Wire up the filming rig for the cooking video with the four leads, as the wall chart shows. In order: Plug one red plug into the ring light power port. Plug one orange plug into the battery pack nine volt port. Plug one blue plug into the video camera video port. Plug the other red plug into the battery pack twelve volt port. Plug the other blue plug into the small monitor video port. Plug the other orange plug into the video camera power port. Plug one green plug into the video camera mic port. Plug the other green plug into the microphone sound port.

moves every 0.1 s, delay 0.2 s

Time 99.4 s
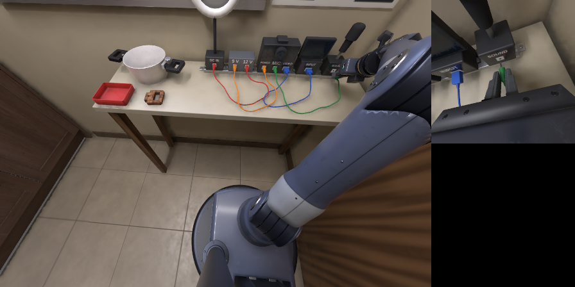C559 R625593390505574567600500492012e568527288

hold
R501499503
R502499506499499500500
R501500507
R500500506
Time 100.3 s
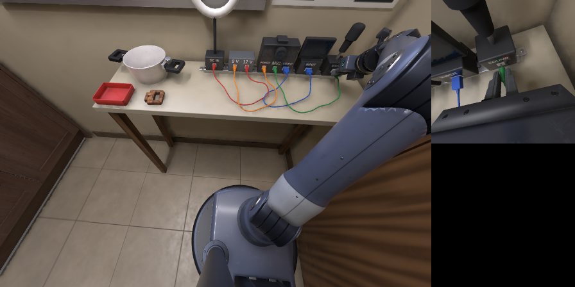C559 R625593394505575566600500493012e569529291

hold
hold
R500499503
R500499499
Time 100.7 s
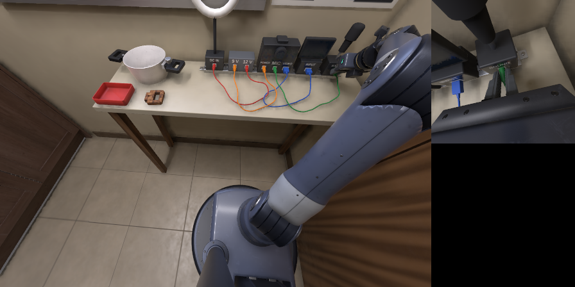C559 R626593396504576565600500493012e571530294

R499499498
hold
hold
R499499499500500500512
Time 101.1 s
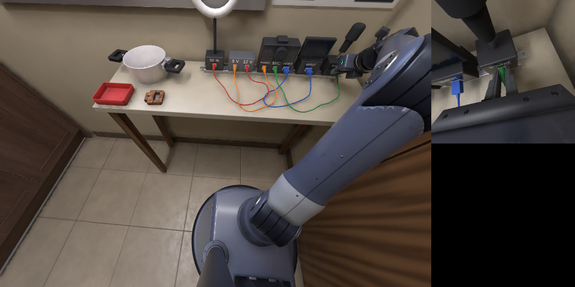C559 R626593396505575566600500493012e570530292

R499499500
hold
hold
hold
hold
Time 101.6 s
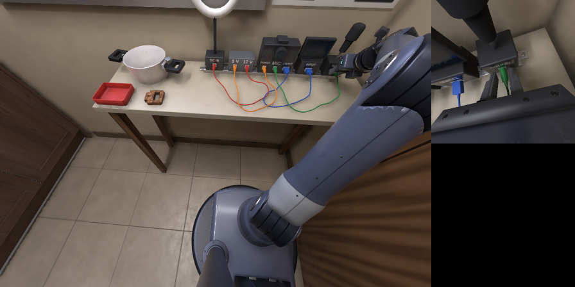C559 R625593396505575566600500493024e570530292

hold
hold
hold
R500499499
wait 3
R500491492
R499481484500500500540
R497474472500500500540
R496472462500500500540
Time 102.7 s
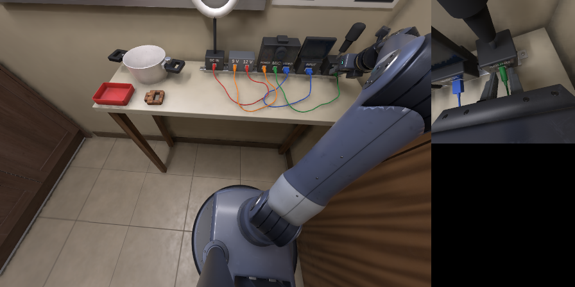C559 R626592395505575566600500493024e569529291

R496472456500500500533
R496476457
R497482465
R498488475
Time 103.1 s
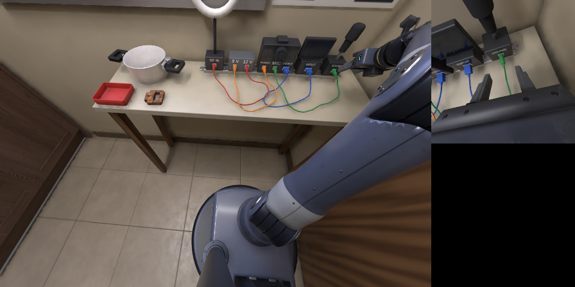C559 R625580380505574567600500492055e563524280

R499495488
hold
R500500500
hold
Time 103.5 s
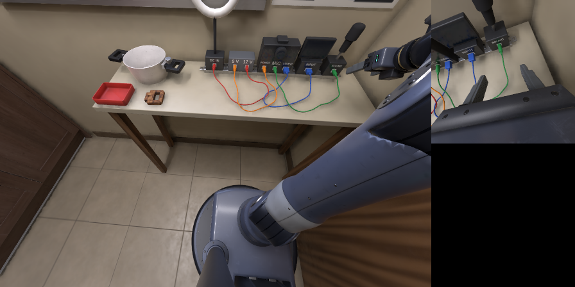C559 R624574368505574567600500493070e557521273

hold
hold
hold
hold
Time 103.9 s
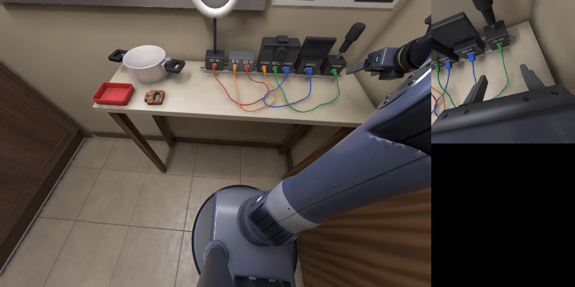C559 R624574368505575566600500493070e558521273

hold
hold
hold
hold
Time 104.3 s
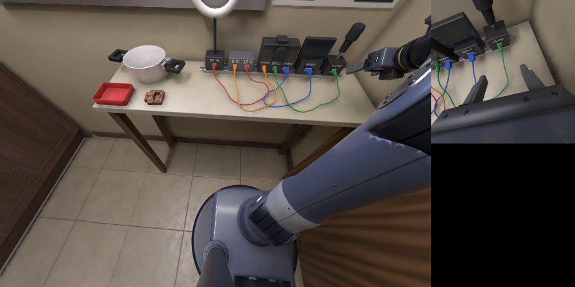C559 R624574368505575566600500493070e558521273

done
